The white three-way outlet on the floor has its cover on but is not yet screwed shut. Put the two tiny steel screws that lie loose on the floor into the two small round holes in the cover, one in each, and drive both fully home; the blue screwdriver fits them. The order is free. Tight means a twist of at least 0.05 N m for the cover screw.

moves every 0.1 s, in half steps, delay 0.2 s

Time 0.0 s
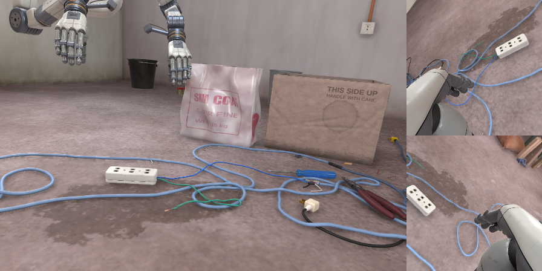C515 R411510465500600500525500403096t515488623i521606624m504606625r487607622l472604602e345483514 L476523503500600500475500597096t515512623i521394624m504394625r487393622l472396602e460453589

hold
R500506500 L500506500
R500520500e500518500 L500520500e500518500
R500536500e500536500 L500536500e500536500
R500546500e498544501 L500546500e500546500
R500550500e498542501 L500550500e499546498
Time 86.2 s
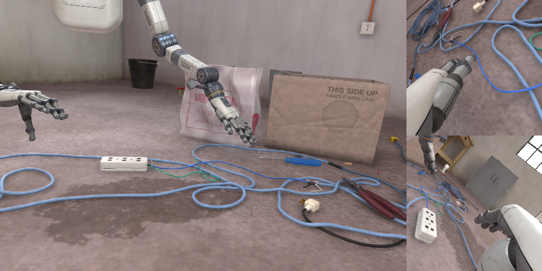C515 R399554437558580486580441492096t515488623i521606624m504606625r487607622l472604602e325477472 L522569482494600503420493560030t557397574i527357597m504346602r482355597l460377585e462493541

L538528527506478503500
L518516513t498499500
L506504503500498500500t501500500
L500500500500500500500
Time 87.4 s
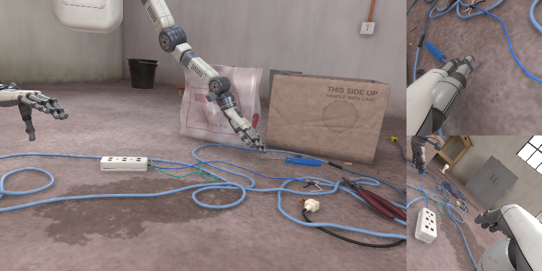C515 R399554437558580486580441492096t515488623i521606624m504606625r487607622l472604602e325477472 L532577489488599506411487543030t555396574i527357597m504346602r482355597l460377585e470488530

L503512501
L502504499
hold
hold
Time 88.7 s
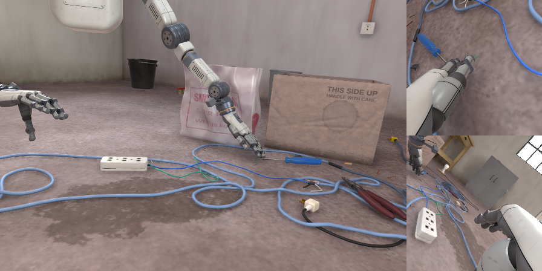C515 R399554437558580486580441492096t515488623i521606624m504606625r487607622l472604602e325477472 L531581490487599506410486542030t555396574i527357597m504346601r482355597l460377585e473486525

L478498505
L477500504501502502500
L479498503502502504500
L480498504
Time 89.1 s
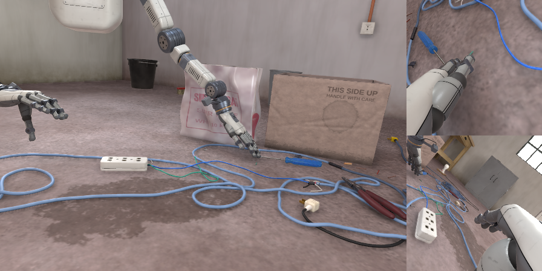C515 R399554437558580486580441492096t515488623i521606624m504606625r487607622l472604602e325477472 L526581491486599507411484543030t555396574i527357597m504346602r482355597l460377585e468490531

L482498505
L490500503499502503500
hold
L500500500500500500500
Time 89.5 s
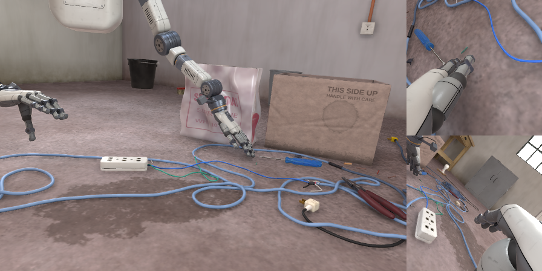C515 R399554437558580486580441492096t515488623i521606624m504606625r487607622l472604602e325477472 L522581492484598508412482543030t555396574i527357597m504346602r482355597l460377585e464492535

hold
hold
L505486493495494503500
L511476487489488504500
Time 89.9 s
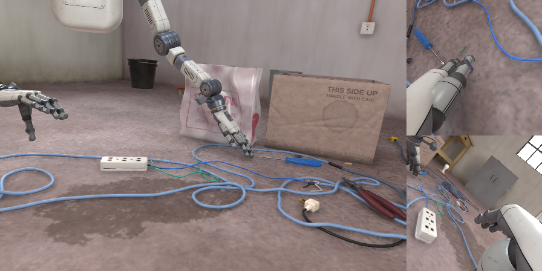C515 R399554437558580486580441492096t515488623i521606624m504606625r487607622l472604602e325477472 L522581492484598508412482544030t555396574i527357597m504346602r482355597l460377585e464492535

L517480481484482504500
L520490478481478506500
L524492473476476506500
L520496475476476506500
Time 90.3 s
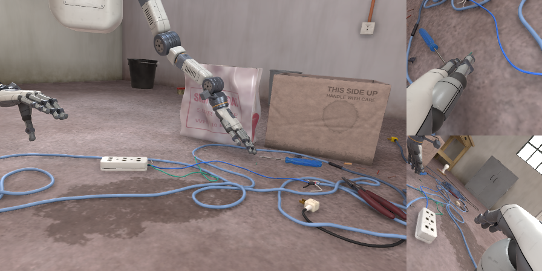C515 R399554437558580486580441492096t515488623i521606624m504606625r487607622l472604602e325477472 L523577490481598499409483538030t555396574i527357597m504346602r482355597l460377585e465492535

L518500479481478506500
L514506483485484506500
L509510491492492502500
L504512495
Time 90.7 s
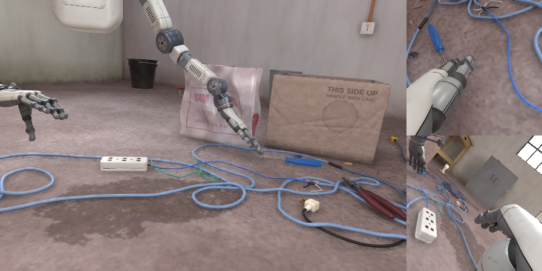C515 R399554437558580486580441492096t515488623i521606624m504606625r487607622l472604602e325477472 L528576483478595480404483524030t555396574i527357597m504346602r482355597l460377585e468490530

L502514499
L501512502500500500500
L500508500
hold
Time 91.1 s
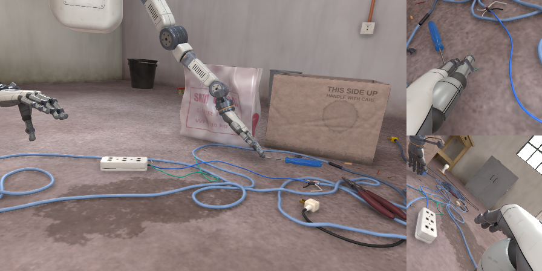C515 R399554437558580486580441492096t515488623i521606624m504606625r487607622l472604602e325477472 L529579482478594475404483521030t555396574i527357597m504346602r482355597l460377585e472486525

hold
hold
L504498498499492503500
L506496494497484504500
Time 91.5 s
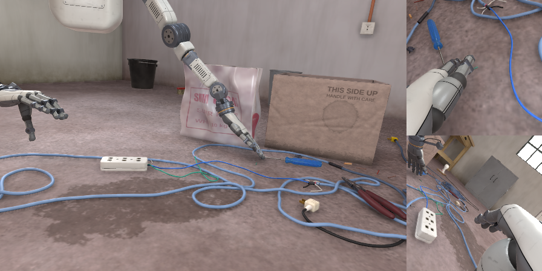C515 R399554437558580486580441492096t515488623i521606624m504606625r487607622l472604602e325477472 L529580482477594475404483521030t555396574i527357597m504346602r482355597l460377585e474485523

L508494493498480505500
L506496494499480507500
L508496498498482505500
L506494499498484505500
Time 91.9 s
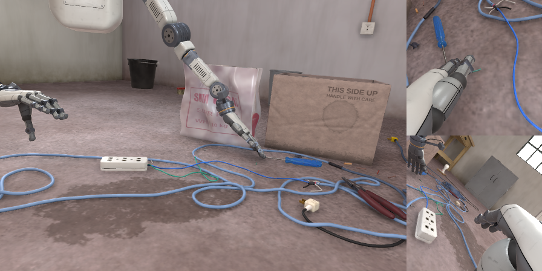C515 R399554437558580486580441492096t515488623i521606624m504606625r487607622l472604602e325477472 L530579481478593472403480512030t555396574i527357597m504346602r482355597l460377585e474484522

L503496501498486505500
L498496501499490503500
L495498503499492503500
L491496505497494504500
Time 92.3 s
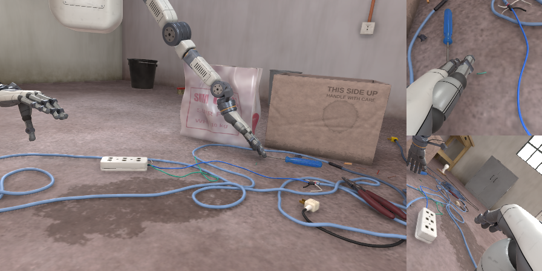C515 R399554437558580486580441492096t515488623i521606624m504606625r487607622l472604602e325477472 L531578480477592468403476500030t555396574i527357597m504346602r482355597l460377585e474484521

L487496505497494504500
L482498508498494505500
L480496509498496505500
L480496509497496504500
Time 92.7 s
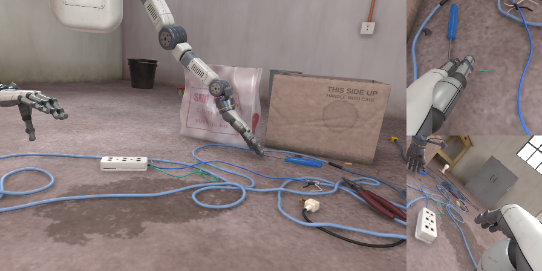C515 R399554437558580486580441492096t515488623i521606624m504606625r487607622l472604602e325477472 L529577481477591466404474495030t555396574i527357597m504346602r482355597l460377585e470488526

L480496509497496504500
L482498508497496504500
L489498504
hold
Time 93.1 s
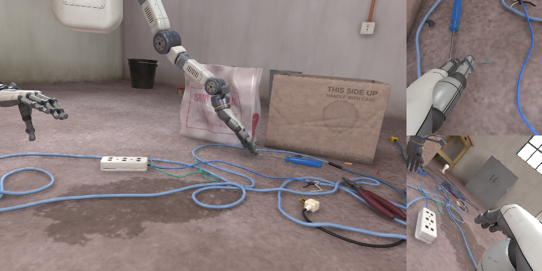C515 R399554437558580486580441492096t515488623i521606624m504606625r487607622l472604602e325477472 L525576483475590464405471492030t555396574i527357597m504346602r482355597l460377585e464491531

hold
hold
L505492504505508497500
L510486510511516494500
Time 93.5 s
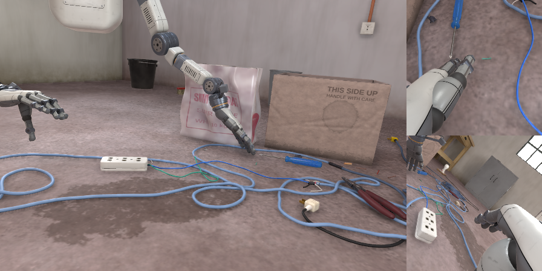C515 R399554437558580486580441492096t515488623i521606624m504606625r487607622l472604602e325477472 L524576483475589463405470491030t555396574i527357597m504346602r482355597l460377585e463492532

L513490516513522491500
L514500517515526490500
L517506518517528489500
L516506516517528489500
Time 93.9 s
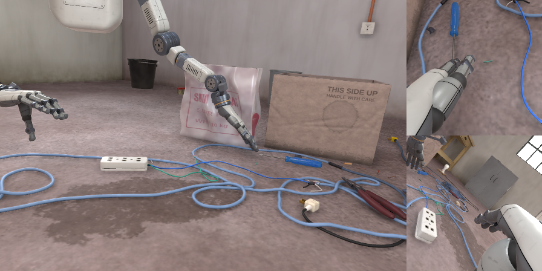C515 R399554437558580486580441492096t515488623i521606624m504606625r487607622l472604602e325477472 L526574486475593473403475502030t555396574i527357597m504346602r482355597l460377585e464492534

L514506517515528490500
L514506517515528490500
L516506516517528489500
L514506517517526489500
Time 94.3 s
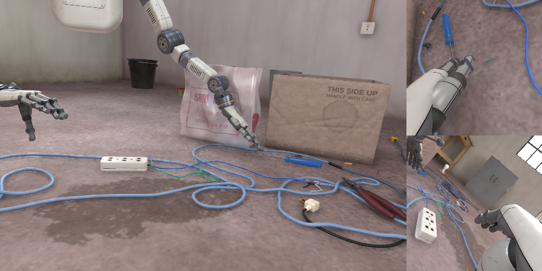C515 R399554437558580486580441492096t515488623i521606624m504606625r487607622l472604602e325477472 L529576491479597489404481520030t555396574i527357597m504346602r482355597l460377585e468490535

L512508514514522492500
L509512511509516495500
L506512506504508495500
L501510502
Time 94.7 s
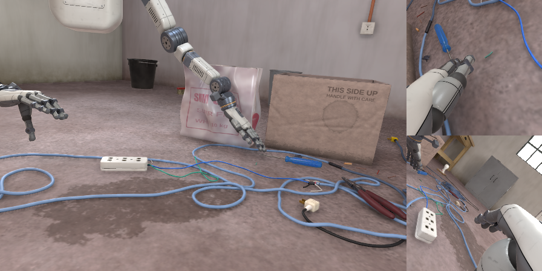C515 R399554437558580486580441492096t515488623i521606624m504606625r487607622l472604602e325477472 L532578495485599504408485535030t555396574i527357597m504346602r482355597l460377585e471488534

L500506500500500500500
hold
hold
hold
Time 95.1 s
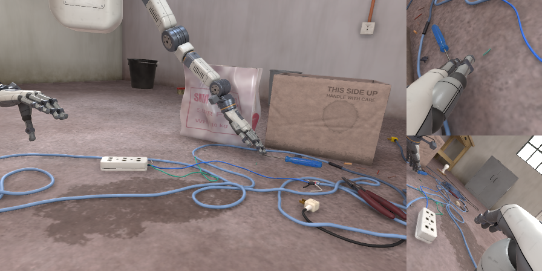C515 R399554437558580486580441492096t515488623i521606624m504606625r487607622l472604602e325477472 L533580495487599505408486537030t555396574i527357597m504346602r482355597l460377585e472487532

L500504500
L500508500
L500506500
hold
hold
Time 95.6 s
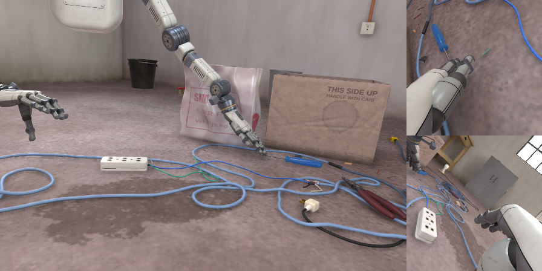C515 R399554437558580486580441492096t515488623i521606624m504606625r487607622l472604602e325477472 L533580495487599505408486537030t555396574i527357597m504346602r482355597l460377585e473487530

L500506500501500502500
L498512501
L495510503501500502500
L493506504501500502500
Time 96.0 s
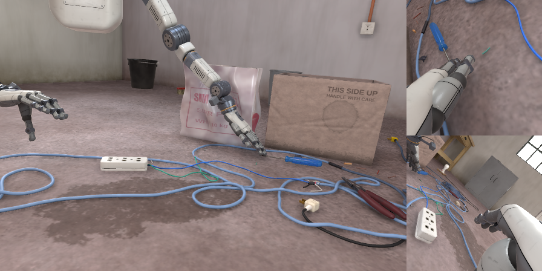C515 R399554437558580486580441492096t515488623i521606624m504606625r487607622l472604602e325477472 L533581495486599505408485537030t555396574i527357597m504346602r482355597l460377585e474486529

L491504505m500501500
L489502504502500504500
L487502505m500503503
L486500503m500502502
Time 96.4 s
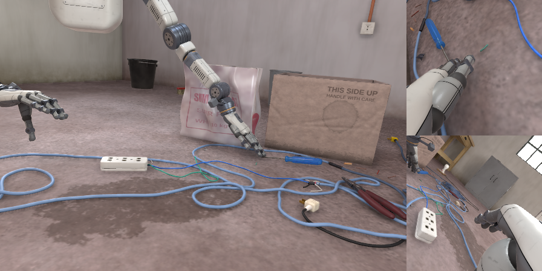C515 R399554437558580486580441492096t515488623i521606624m504606625r487607622l472604602e325477472 L532582496486599506408485537031t555396574i527357597m504345599r482355597l460377585e474486528

L485500506m501504505
L483500507500500504500m501505506
L483500507m500505506
L484500504502500504500m500503504
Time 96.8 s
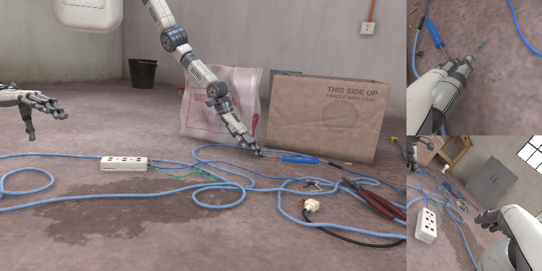C515 R399554437558580486580441492096t515488623i521606624m504606625r487607622l472604602e325477472 L529582497485599506409484537031t555396574i527357597m504345599r482355597l460377585e471488532

L490502503m500503504
Lm500504505
hold
Lm500505506
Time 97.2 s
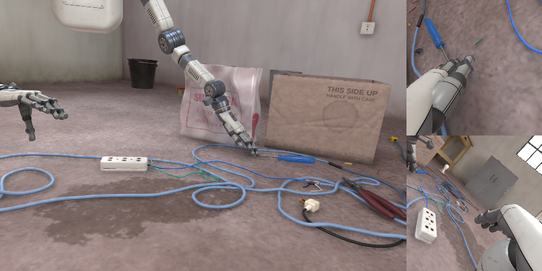C515 R399554437558580486580441492096t515488623i521606624m504606625r487607622l472604602e325477472 L527582498484599507409483537031t555396574i527357597m505345600r482355597l460377585e468490536

L496502502
L493502504m500505506
L489502506m499505506
L484502509501500506500
L478502510
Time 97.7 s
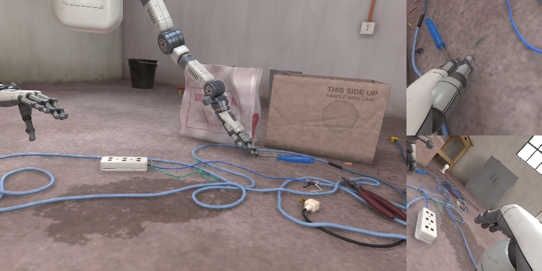C515 R399554437558580486580441492096t515488623i521606624m504606625r487607622l472604602e325477472 L526582498485599506409483537030t555396574i527357597m505346601r482355597l460377585e468490537

L476502511503500505500m500504504
L475502512503500505500
L474502510501500506500
L473502508501500506500m500505505
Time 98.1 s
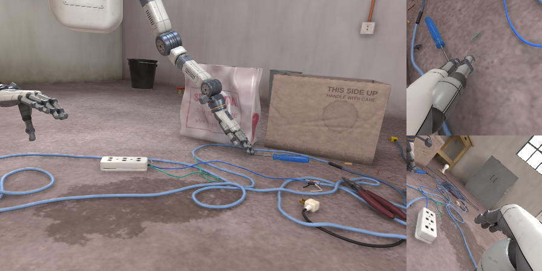C515 R399554437558580486580441492096t515488623i521606624m504606625r487607622l472604602e325477472 L522581500483598507409482537030t555396574i527357597m504346601r482355597l460377585e465492541

L475500509503500505500
L478500510503500505500m500505506
L485502506
hold
